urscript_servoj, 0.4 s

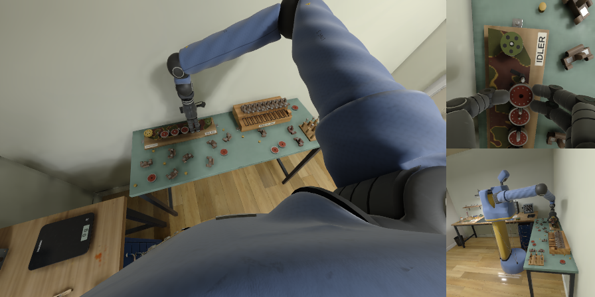R joints 96 20 -114 99 -68 2 -12, 741 -19 858, 0 0 -100, -100 -1 0, 36, tips 0 -30 158, 15 29 160, -15 27 160. Torso joints 729. Base. Head -16 57. Camera 125 -23 1531, 52 -15 -84, -27 -96 0
servoj([1.6833, 0.3428, -1.9894, 1.7275, -1.1819, 0.0401, -0.2058])
rq_move(195)
set_thumb([0.000, -0.030, 0.158])
set_index([0.015, 0.029, 0.160])
set_middle([-0.015, 0.027, 0.160])
set_torso([0.729])
set_base([0.000, 0.000, 0.0000])
set_head([-0.2778, 0.9946])

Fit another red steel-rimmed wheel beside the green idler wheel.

servoj([1.6635, 0.3396, -1.9965, 1.7181, -1.1705, 0.0215, -0.2120])
rq_move(220)
set_thumb([0.000, -0.025, 0.157])
set_index([0.015, 0.024, 0.159])
set_middle([-0.015, 0.023, 0.158])
set_base([0.000, 0.000, -0.0002])
